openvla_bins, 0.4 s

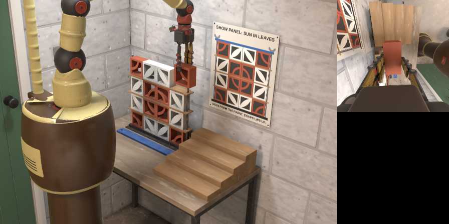R 74 -222 2281, 0 91 41, -69 29 -66, 48. Base. Camera 1255, 1 -91 -41

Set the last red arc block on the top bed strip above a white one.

106 65 161 128 128 128 73 128 128 128
